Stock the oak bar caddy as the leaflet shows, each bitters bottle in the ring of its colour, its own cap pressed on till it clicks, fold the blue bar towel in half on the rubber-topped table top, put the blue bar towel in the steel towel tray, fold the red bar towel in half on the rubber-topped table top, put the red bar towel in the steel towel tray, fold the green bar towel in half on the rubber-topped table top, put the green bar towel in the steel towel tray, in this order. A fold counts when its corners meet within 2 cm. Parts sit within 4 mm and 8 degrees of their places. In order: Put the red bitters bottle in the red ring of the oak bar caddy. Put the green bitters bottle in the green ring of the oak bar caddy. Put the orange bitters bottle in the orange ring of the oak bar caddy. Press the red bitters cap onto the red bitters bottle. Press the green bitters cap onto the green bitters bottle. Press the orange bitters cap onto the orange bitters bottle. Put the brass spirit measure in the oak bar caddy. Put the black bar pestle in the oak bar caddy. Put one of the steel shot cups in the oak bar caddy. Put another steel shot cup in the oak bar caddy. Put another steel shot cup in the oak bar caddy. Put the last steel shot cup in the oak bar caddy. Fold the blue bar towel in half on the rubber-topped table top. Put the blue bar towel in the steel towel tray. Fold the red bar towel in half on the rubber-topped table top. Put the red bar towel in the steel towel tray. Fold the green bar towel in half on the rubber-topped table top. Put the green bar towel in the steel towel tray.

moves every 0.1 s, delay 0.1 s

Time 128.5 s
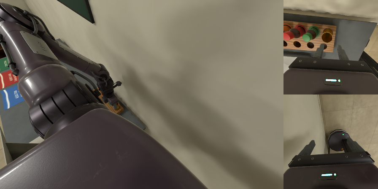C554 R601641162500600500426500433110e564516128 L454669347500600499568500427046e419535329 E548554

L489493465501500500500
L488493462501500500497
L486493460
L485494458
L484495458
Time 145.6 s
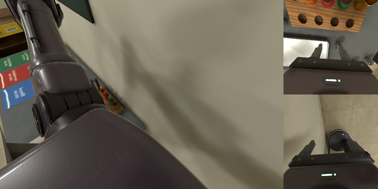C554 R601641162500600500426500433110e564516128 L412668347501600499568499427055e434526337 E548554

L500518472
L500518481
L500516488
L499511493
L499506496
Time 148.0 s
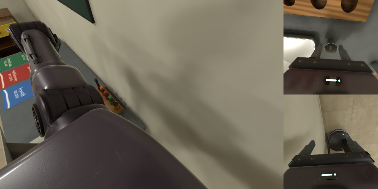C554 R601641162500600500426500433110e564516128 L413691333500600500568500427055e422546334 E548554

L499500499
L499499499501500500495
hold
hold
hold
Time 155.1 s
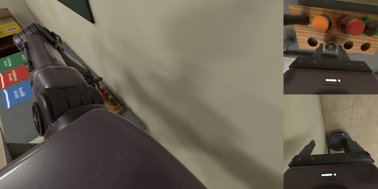C554 R601641162500600500426500433110e564516128 L416684373500600499568500427050e423549334 E548554

L500485498
L499491497500500500500
hold
L499499499
hold
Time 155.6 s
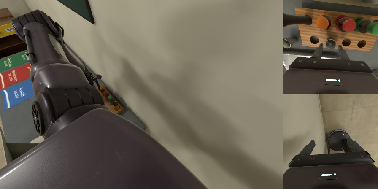C554 R601641162500600500426500433110e564516128 L416678373500600500568500427050e427541337 E548554

hold
L500499497
L500499493
L499498488
L499497483
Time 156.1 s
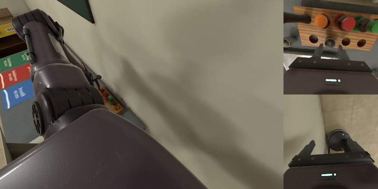C554 R601641162500600500426500433110e564516128 L416678371500600500568500427050e427541337 E548554

L498496477
L498496471
L498496465
L498495460500500500503
L498495457
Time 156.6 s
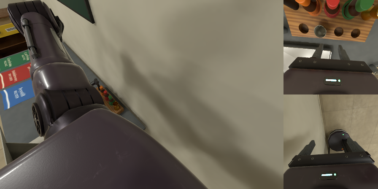C554 R601641162500600500426500433110e564516128 L415677356500600500568500427050e430535337 E548554

L497495456
L497496455
L497497456e502500501
L498499455e502503502
L498500455
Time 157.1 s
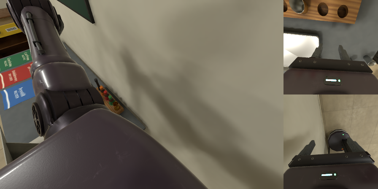C554 R601641162500600500426500433110e564516128 L414675332500600500568500427053e431532337 E548554

L497501455
L497503456500500500503
L497505456
L498505456
L498506457
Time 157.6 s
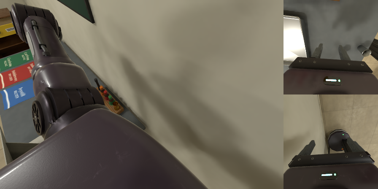C554 R601641162500600500426500433110e564516128 L413676308500600500568500427056e428537337 E548554

L498506460
L498505464
L498505469
L498504475
L499503481
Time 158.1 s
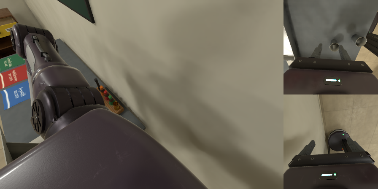C554 R601641162500600500426500433110e564516128 L412679288500600500568500427056e421548333 E548554

L500502488
L500501493
hold
hold
hold
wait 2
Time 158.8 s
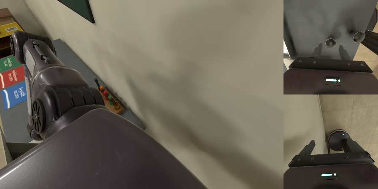C554 R601641162500600500426500433110e564516128 L412680284500600500568500427056e418552331 E548554

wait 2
L500502500
L500504500500500499497
L500508500
L499511500
L500514500
L500516500
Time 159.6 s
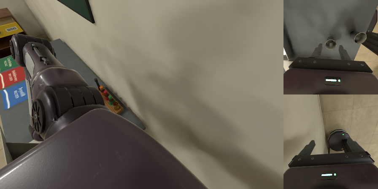C554 R601641162500600500426500433110e564516128 L412683284501600500568500427056e417554329 E548554

L500515499
L499512499
L499508500
L500505500
hold
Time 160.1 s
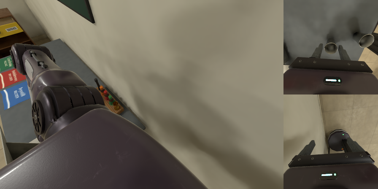C554 R601641162500600500426500433110e564516128 L412690284501600500568500427053e415559327 E548554

hold
L500500500500500500495
hold
hold
hold
L500499500500500500495
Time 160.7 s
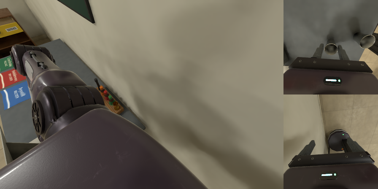C554 R601641162500600500426500433110e564516128 L412691284501600500568500427048e415559326 E548554

hold
L500500500500500500495
hold
hold
L500500499500500500495
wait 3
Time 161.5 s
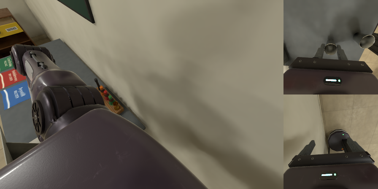C554 R601641162500600500426500433110e564516128 L412691284501600500568500427041e415559326 E548554

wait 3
L500498500
L500495500
L500491501
L500487503
L501482507499500501500
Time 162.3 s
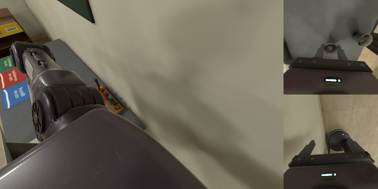C554 R601641162500600500426500433110e564516128 L412688284501600500568500427041e415558327 E548554

L502480511
L504481518
L505483526
L507486533
L508488537
